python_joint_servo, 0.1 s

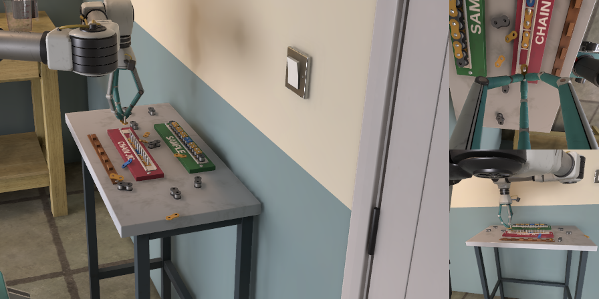R joints 92 39 -90 119 90 -90 -74, 510 -85 65, 0 0 -100, -90 43 0, 2, tips 0 -8 199, 8 4 200, -6 3 200. Torso joints 349. Base. Camera 12 -1834 756, 39 83 -40, 91 -41 3
arm.servo_j([1.614, 0.675, -1.573, 2.085, 1.569, -1.569, -1.287])
arm.gripper.move(0.002)
arm.move_thumb(0.000, -0.008, 0.199)
arm.move_index(0.008, 0.004, 0.200)
arm.move_middle(-0.006, 0.003, 0.200)
torso.move(0.349)
base.move(0.000, 0.000, 0.000)

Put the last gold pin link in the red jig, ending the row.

arm.servo_j([1.588, 0.731, -1.589, 2.093, 1.530, -1.554, -1.222])
arm.gripper.move(0.000)
arm.move_thumb(0.000, -0.005, 0.198)
arm.move_index(0.002, 0.001, 0.197)
arm.move_middle(-0.001, 0.001, 0.198)
